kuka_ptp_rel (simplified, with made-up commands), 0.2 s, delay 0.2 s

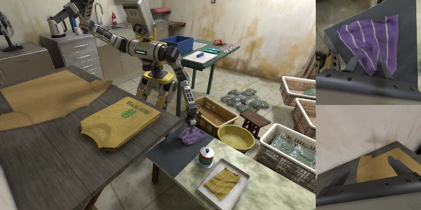R joints 130 33 -77 87 60 -106 -120, 515 -226 900, 81 -35 -46, -39 -92 1, 110. L joints -39 -2 40 94 26 -64 -91, 42 410 68, 0 0 -100, 71 70 0, 52. Torso joints 266. Base. Camera 1018 773 1003, -68 -47 -56, -56 83 -2

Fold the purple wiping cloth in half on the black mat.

L: PTP_REL {A1 7.23, A2 3.19, A3 0.34, A4 -5.11, A5 -2.21, A6 -2.59, A7 4.61}
L: GRIP(54.5)
